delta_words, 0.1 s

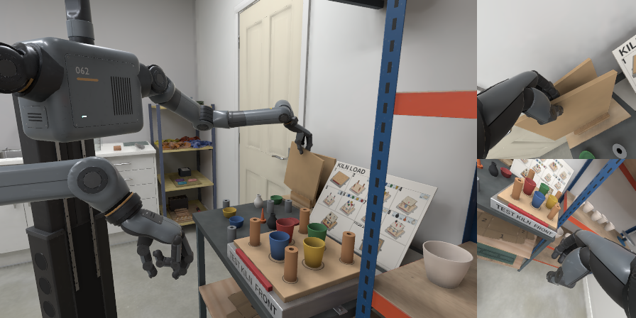R -145 323 481, -1 100 0, 99 1 16, 28, tips 17 24 124, 26 69 125, 6 69 124, -13 40 66. L 299 234 1253, 1 100 -2, -91 0 -41, 5, tips 17 -39 122, 25 -60 124, 6 -60 124, -13 -42 57. Base. Camera 498, 0 21 98, 100 0 0

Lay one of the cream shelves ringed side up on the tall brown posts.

R left 1 near 1 tipaway 0 close 24t501512497i500494499m500495498r500500499 L up 33 near 4 tipaway 0 close 5t504473487i499514495m500514493r500501500 B500500500
